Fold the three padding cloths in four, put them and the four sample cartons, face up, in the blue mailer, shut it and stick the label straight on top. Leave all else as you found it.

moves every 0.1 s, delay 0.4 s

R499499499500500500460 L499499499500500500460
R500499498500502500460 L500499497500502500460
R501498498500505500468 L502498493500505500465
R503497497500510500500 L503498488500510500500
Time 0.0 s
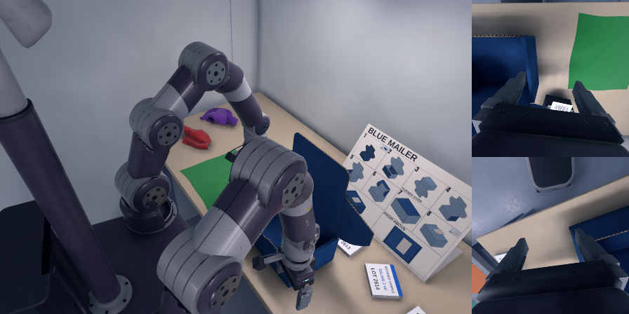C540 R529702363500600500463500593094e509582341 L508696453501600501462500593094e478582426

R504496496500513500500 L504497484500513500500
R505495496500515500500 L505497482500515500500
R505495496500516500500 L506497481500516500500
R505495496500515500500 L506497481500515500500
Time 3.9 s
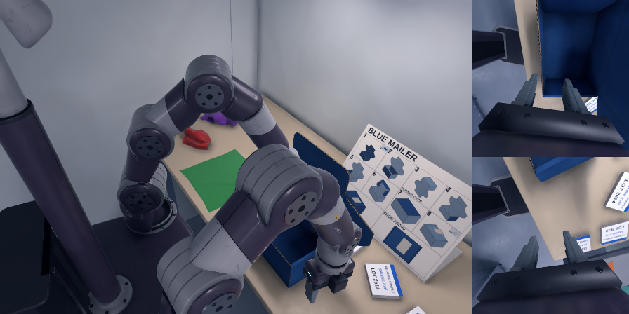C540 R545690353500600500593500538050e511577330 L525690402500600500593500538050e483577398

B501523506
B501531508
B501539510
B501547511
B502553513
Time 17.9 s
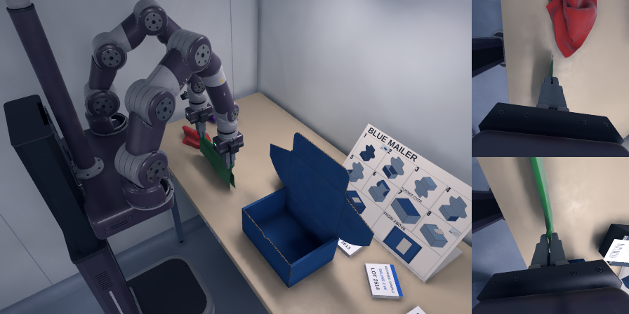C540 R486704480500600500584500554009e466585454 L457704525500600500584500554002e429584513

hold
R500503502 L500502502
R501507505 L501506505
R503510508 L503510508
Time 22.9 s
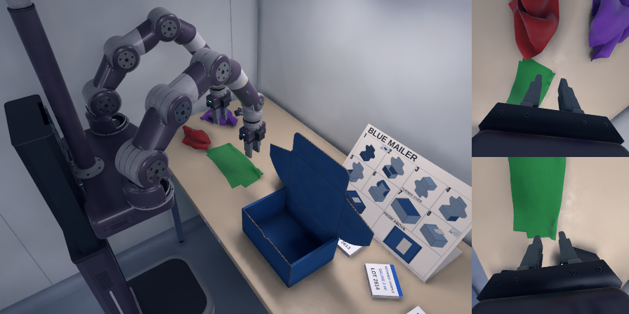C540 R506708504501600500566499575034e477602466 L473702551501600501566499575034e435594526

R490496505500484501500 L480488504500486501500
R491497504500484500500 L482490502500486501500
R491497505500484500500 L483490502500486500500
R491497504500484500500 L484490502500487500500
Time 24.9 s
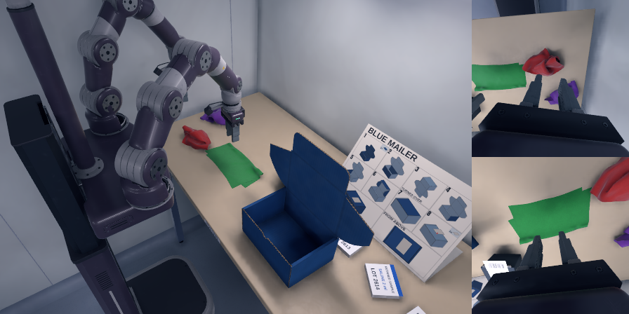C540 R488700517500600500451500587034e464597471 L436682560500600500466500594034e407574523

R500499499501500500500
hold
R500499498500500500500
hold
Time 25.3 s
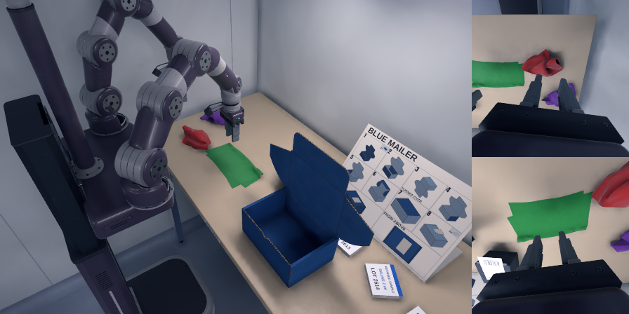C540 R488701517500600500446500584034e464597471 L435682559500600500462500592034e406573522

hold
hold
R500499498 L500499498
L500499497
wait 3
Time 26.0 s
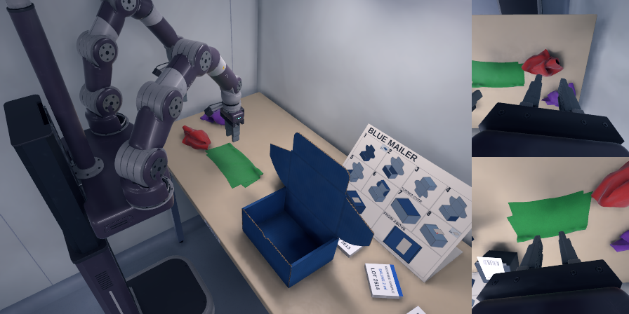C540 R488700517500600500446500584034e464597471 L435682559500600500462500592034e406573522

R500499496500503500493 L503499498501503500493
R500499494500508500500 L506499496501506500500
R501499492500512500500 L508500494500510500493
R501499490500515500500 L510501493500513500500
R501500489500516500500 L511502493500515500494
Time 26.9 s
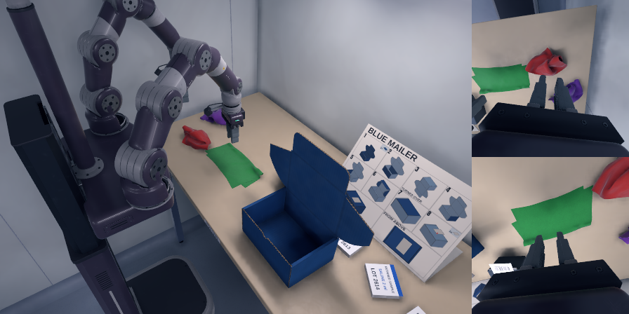C540 R488700514500600500461500592027e464596469 L439682557500600500475500597020e408574521

R501503488500517500500 L511507492500514499500
R501503488500516499500 L510508492500514500500
R500503488500516500500 L510509491500514500500
R500503489500516500500 L510510491500515499500
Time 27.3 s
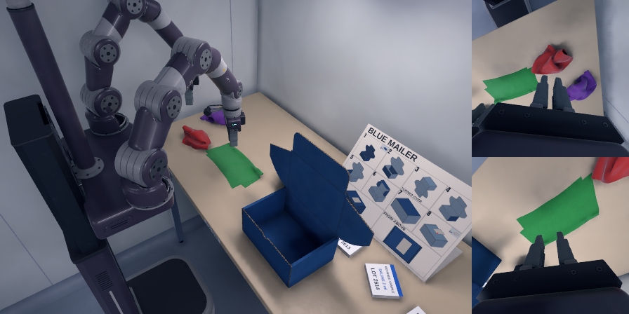C540 R489701509500600500485500599027e465594467 L444684554499600500498500600014e412575521

R500504488500516500500 L509510491500515499500
R500505488500516500500 L509511490500514500500
R500505488500516500500 L509512490500514500500
R501505488500516500500 L509513490500514500500
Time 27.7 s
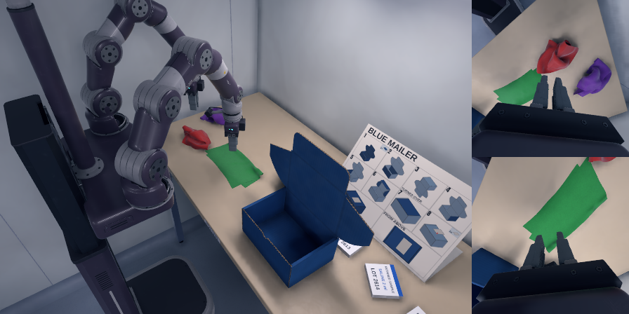C540 R489703505500600500511500599027e466593466 L449688551499600500520500598014e416577521

R501506488500516500500 L509514490500514499500
R500506488500517499500 L508514490500514499500
R500506488500517499500 L508515490500514500500
R500507488500516500500 L508515489500514500500
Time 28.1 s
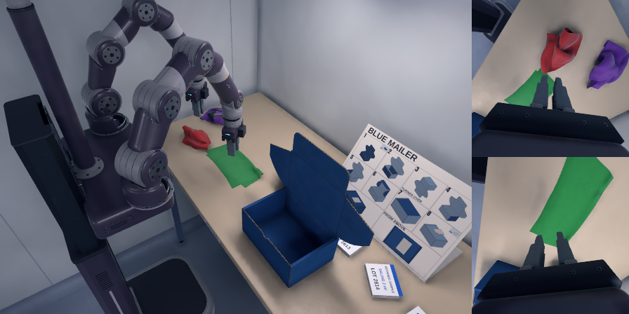C540 R489706500500600500536500593027e467593464 L453694547499600500541500591014e421581521

R500508487500516500500 L508517489500514499500
R500511486500515500500 L508521488500514499500
R500515485500514500500 L509525487500513499500
R500520485500512500500 L509530486500512500500
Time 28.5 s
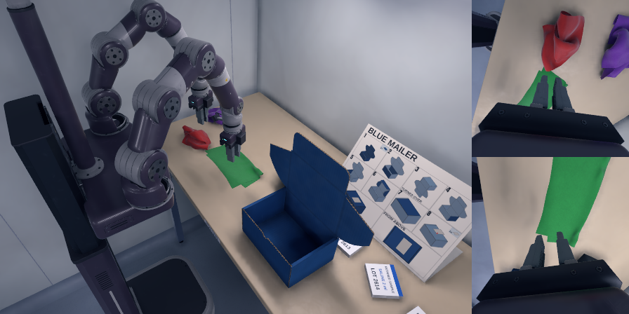C540 R489708496500600500556499583027e468593463 L457700543499600500558500581014e427585521

R500524487500510500500 L507534487500510500500
R500527491500508500500 L505536492500507499500
R499528495500505500500 L501536497500505499500
R498525497500503499500 L494529506500503499500
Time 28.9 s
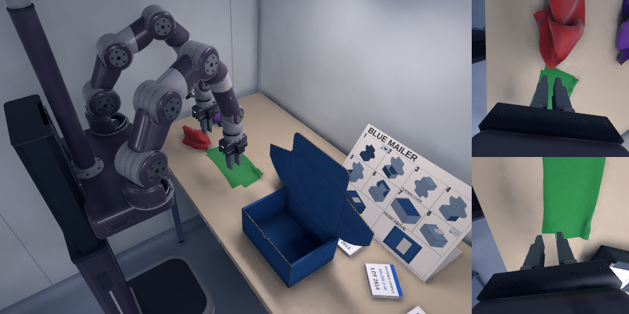C540 R490714489500600500576500565027e470596462 L461711538500600500576500565014e433592521

R499520499 L489520514
R499511499 L487509517
R499503499 L488501515
L493499509
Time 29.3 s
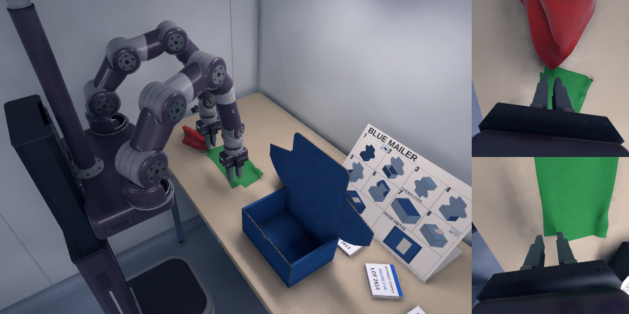C540 R490726485499600500584501555027e474604465 L464727534499600500583501555014e442605522

hold
hold
hold
R499501500 L505500491500500500514
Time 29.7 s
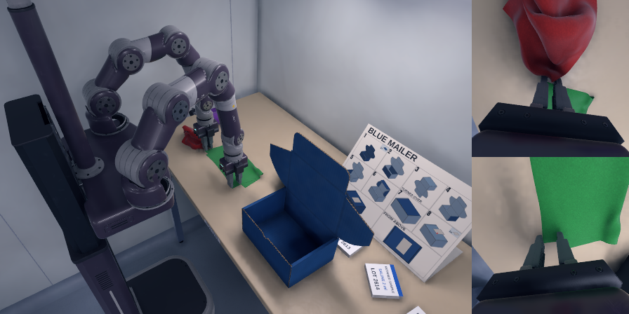C540 R490732485500600500584500554027e475609467 L459732541500600500584500554014e440609529

R499502500500499501500 L510501484
L508501488
R500500499
hold
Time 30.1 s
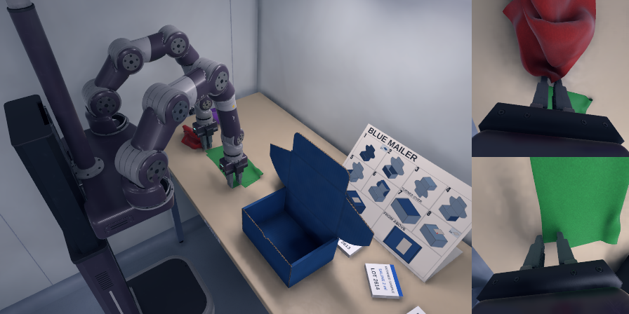C540 R490732485500600500584500554027e475609467 L459732542500600500584500554014e440609529

hold
hold
hold
R502501500500501499500 L500500499
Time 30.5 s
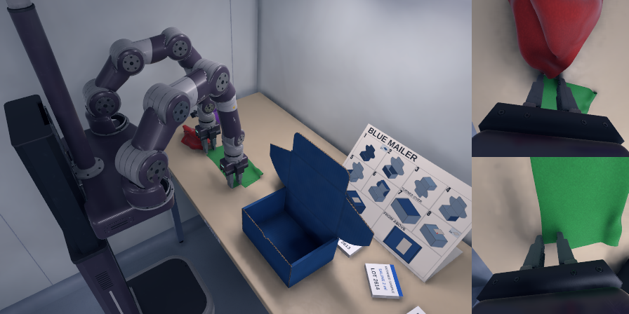C540 R490733485499600500584501555027e476610467 L462733537500600500584500554028e442610526

R503502501 L499501500
R502501501 L499501500
hold
hold
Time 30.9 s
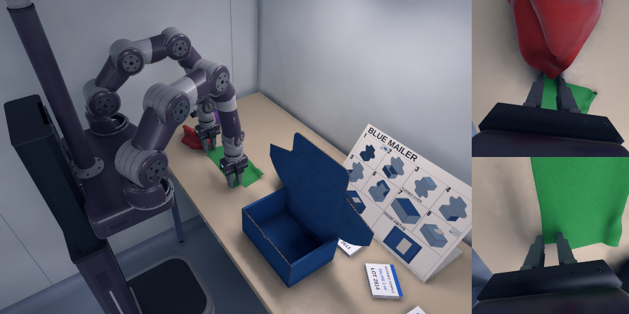C540 R490733485499600500584501555027e476610467 L462733538500600500584500554028e442610526

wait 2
L500500499
R499501499 L500501499
R499502499 L499502499
R499502499
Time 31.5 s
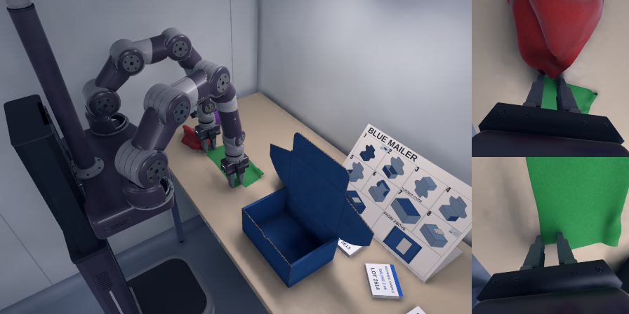C540 R491734486500600500584500554027e476611468 L462734538500600500584500554028e442610526

R500503499500500500497
R500503499500500500496
R499502499
R498502499499500501503
hold
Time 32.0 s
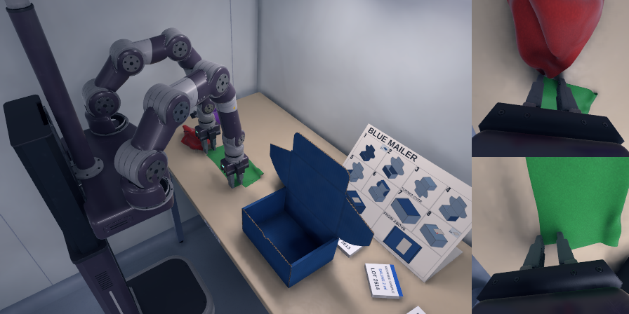C540 R491734486501600500584499554027e476611468 L462734538500600500584500554028e442611526

hold
R499503499500500500497 L499502499500501500497
R499502499
R499502498500500501497 L499501499500500501497
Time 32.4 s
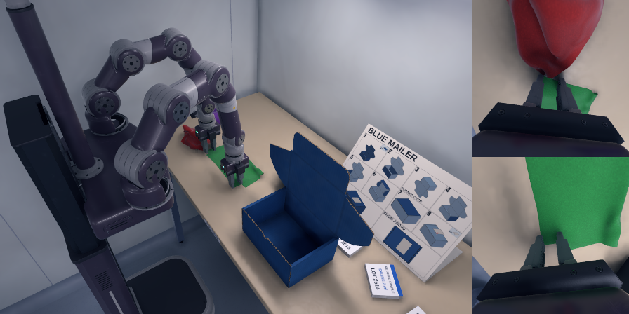C540 R491734486501600500584499554026e476611468 L462734538500600500584500554028e442611526

hold
R499502498499500501497 L499502499500500500497
hold
R498501499499500500497 L499501499500500501497
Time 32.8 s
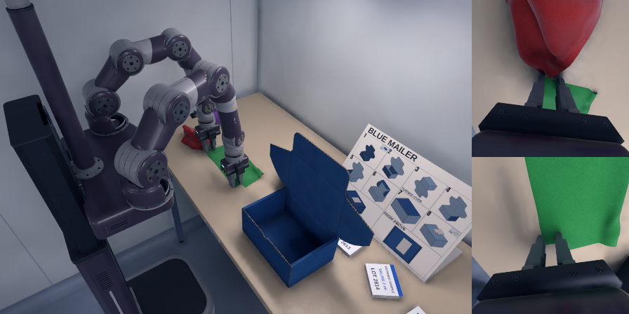C540 R491734486501600501584499554020e476611468 L462734538501600500584499554022e442611526

hold
R499502498500500500497 L499502499500500500497
hold
R499502498500500501497 L498501499500500501497
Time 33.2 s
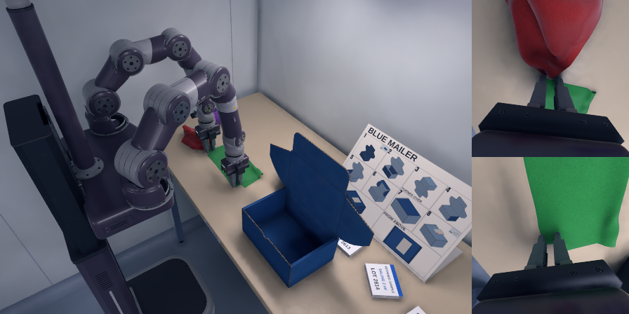C540 R491734486501600500584499554015e476611468 L462734538501600500584499554017e442611526

L498501499500500501500
R499502499499500500497 L499502499500500500497
hold
L499502499500500500497
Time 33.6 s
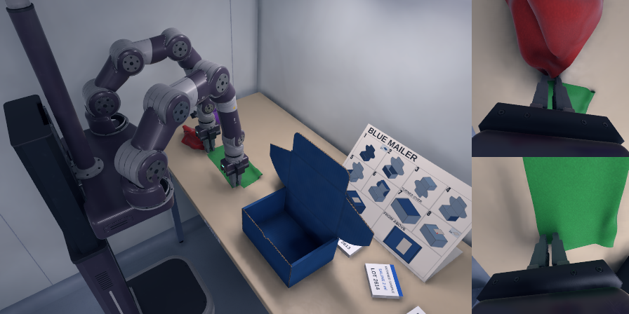C540 R491734486501600501584499554008e476611468 L462734538501600500584499554012e442611526

R499502498500500501500
L499501499
hold
L499502499
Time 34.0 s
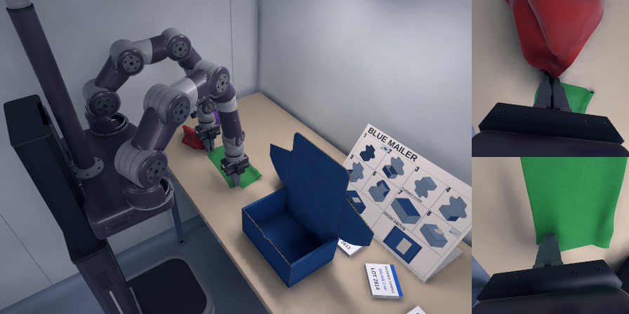C540 R491734486501600500584499554000e476611468 L462734538501600500584499554008e442611526

hold
hold
hold
L499501499
hold
L499502499
hold
R499501499
R499502499
L499501499
hold
L499502499
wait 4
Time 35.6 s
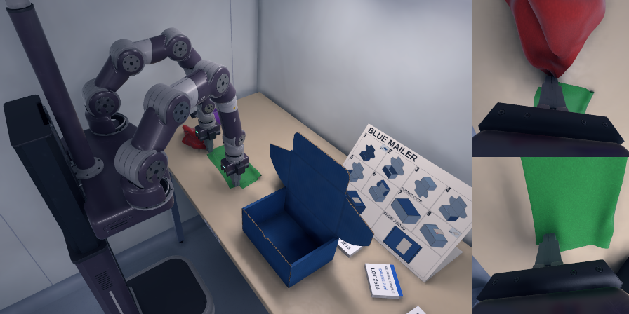C540 R491734486500600500584500554000e476611468 L462734538501600500584499554000e442611526

hold
L499501499
hold
L499502499
R499501498
hold
R499502499
hold
L499501499
hold
L499502499
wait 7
L499501499
hold
L499502499
hold
hold
R497495499500498500500 L499499499500500501500
R496489500500495500500 L499496499
R496491502500490501500 L499495499500500501500
R495495502499486501500 L499496498
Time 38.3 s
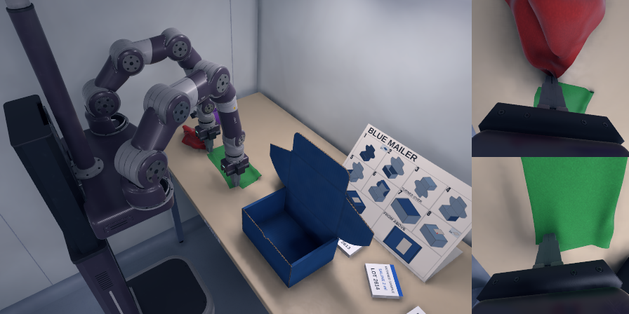C540 R491734486500600500584499554000e476611468 L462734538501600500584499554000e442611526

R495498501500484500500
R496498501500484500500
R496499501500485500500 L500499499
R496499502500485500500 L500498499
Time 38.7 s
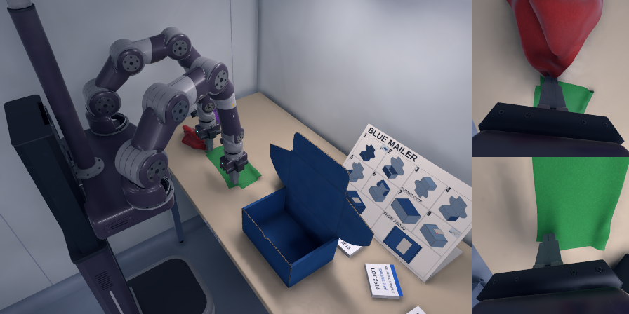C540 R489731487500600500577500563000e475608467 L462732538499600500584501554000e442610526

R496499501500484500500
R497499501500484500500
R497499501500484500500 L499499499
R498499501501485500500
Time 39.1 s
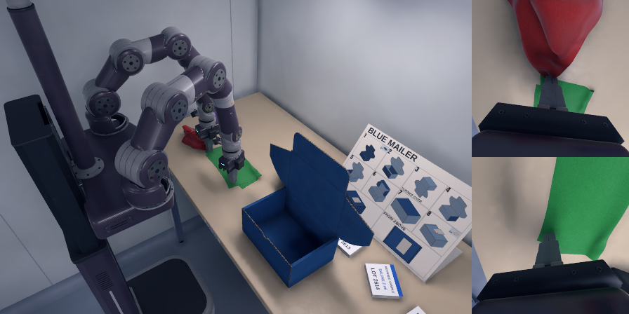C540 R488730488500600500560500580000e473608468 L462732537499600500584501554000e442609526

R498499500501485500500
R497499500500484500500
R497499501500484500500
R497499501500485500500 L500498499
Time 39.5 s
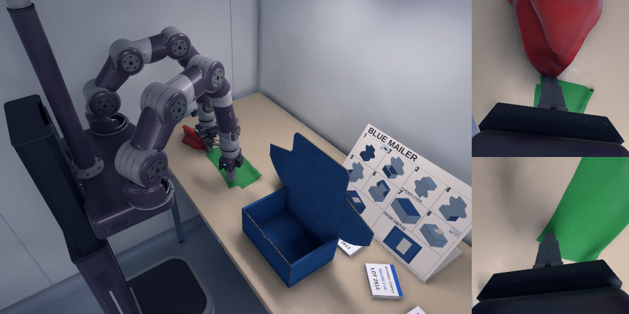C540 R487730489500600500538500592000e472608469 L462732537499600500584501554000e442609526

R497499501500485500500
R497499501500484500500
R497500501500484500500 L499499499
R497500501500485500500
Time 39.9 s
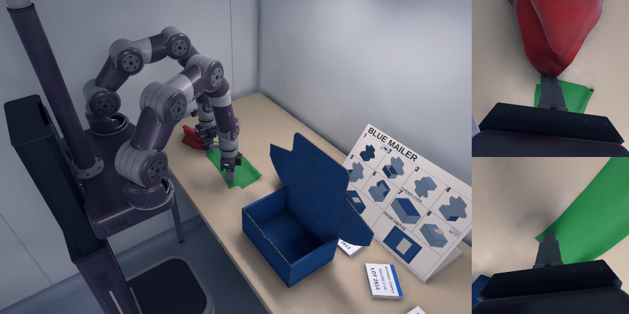C540 R486730489500600500515500599000e472608469 L462732537499600500584501554000e442609526

R496500500500485501500
R496500500500485501500 L500498499
R496504501500484500500
R496507501500485500500 L500498499
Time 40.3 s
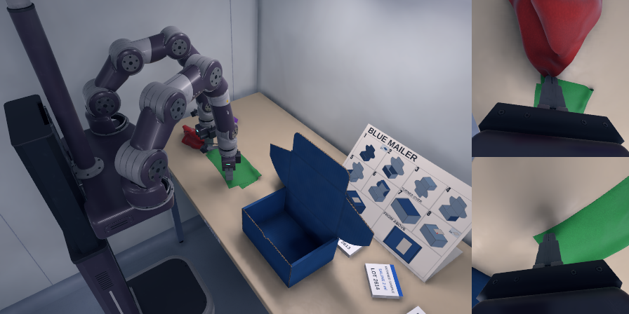C540 R485730490500600500490500600000e471608469 L462732537499600500584501554000e442609526

R496507501500488500500 L500498499
R497505500501491500500
hold
R499500499500499500500
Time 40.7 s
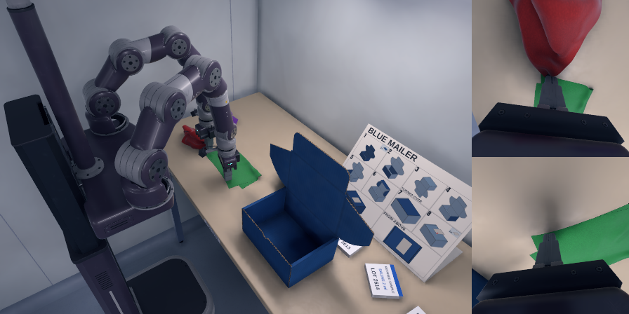C540 R483732491500600499467500594000e470609470 L462731537499600500584501554000e442609525

hold
hold
hold
hold
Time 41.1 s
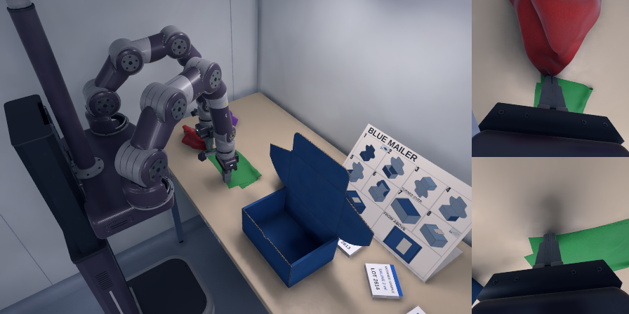C540 R482733491500600500457500590000e470611471 L462731537499600500584501554000e442608525

R500499499500500500540
R500499499500500500540
R499499499500500500540
R499499499500500500514
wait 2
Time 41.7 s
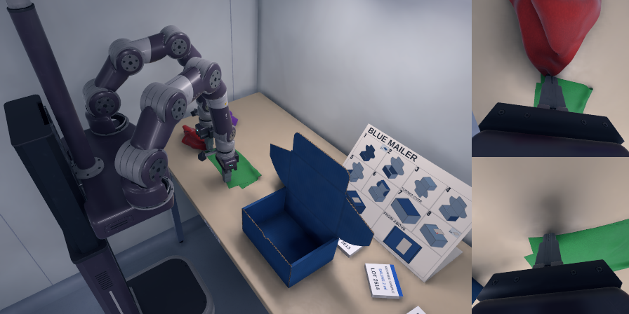C540 R482733491500600500457500590000e470611472 L462731537499600500584501554000e442608525

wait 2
R500500499
R500501499
R499502499
R499502499
hold
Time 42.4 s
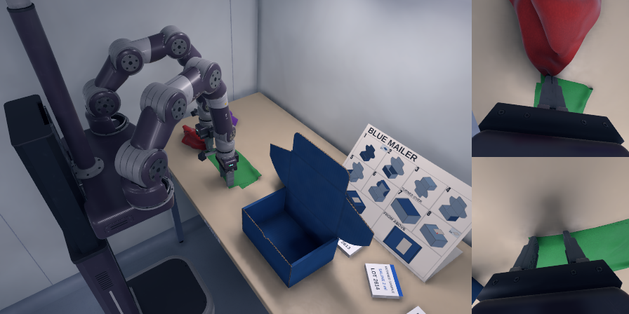C540 R482733491500600500457500590050e470611471 L462731537499600500584501554000e442608525

L500499499
hold
hold
R499502499499500500497
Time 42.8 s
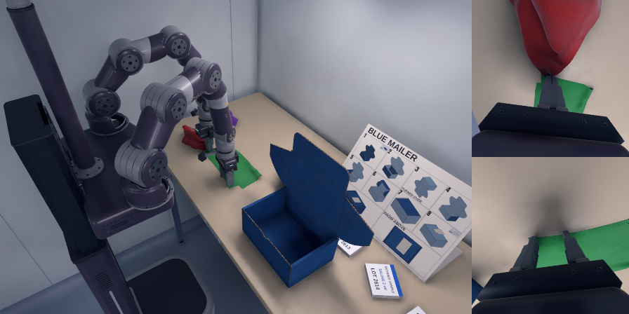C540 R482734491500600500457500590050e470611472 L462731537499600500584501554000e442608525

hold
R499502498500500500497
hold
R500501498499500500497
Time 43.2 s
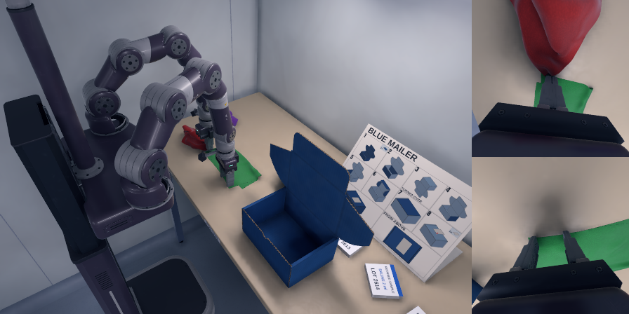C540 R482734491500600500457500590049e470611472 L462731537499600500584501554000e442608525

hold
R499502498499500500497
hold
R499502498499500500497
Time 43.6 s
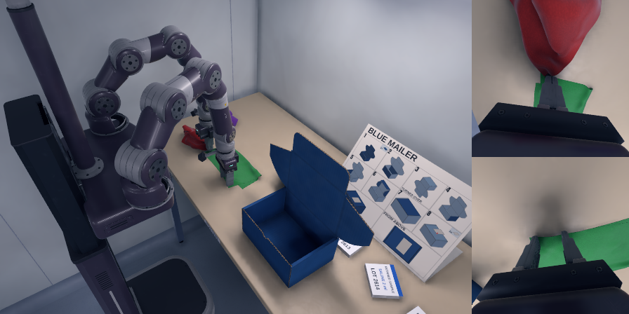C540 R482734491500600501457499590041e470611471 L462731537499600500584501554000e442608525

hold
R499501498500500500497
hold
R500502498499500500497
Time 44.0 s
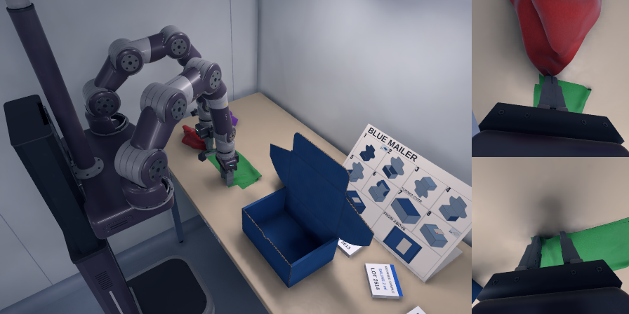C540 R482734491500600500457500590035e470611472 L462731537499600500584501554000e442608525

hold
R499502498499500500497
hold
R499502498500500500497
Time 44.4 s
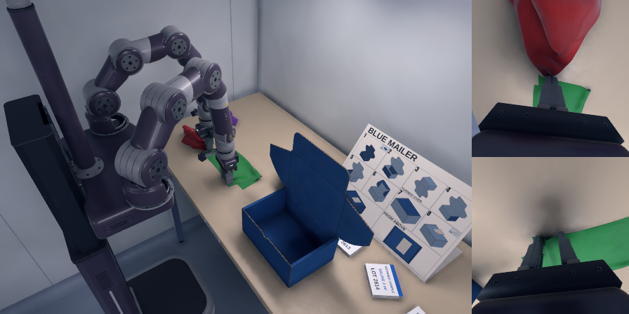C540 R482734491500600501457499590032e470611471 L462731537499600500584501554000e442608525

hold
R499501497499500500497
hold
R500502498499500500497
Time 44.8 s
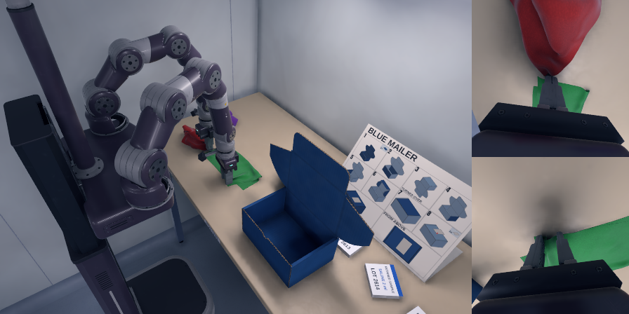C540 R482734492500600500456500590023e470611472 L462731537499600500584501554000e442608525

hold
R499502498500500500497
hold
R499502498499500500497
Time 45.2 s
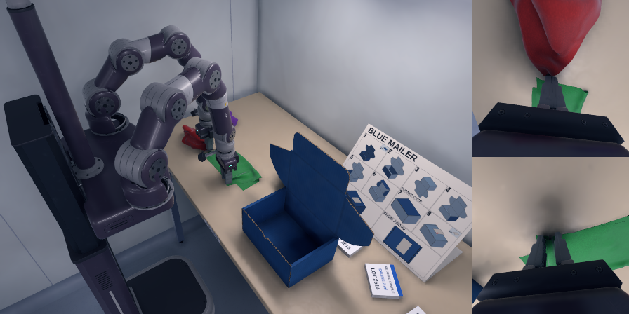C540 R482734491500600500456500590018e470611472 L462731537499600500584501554000e442608525

hold
R499501498500500500497
hold
R500502498
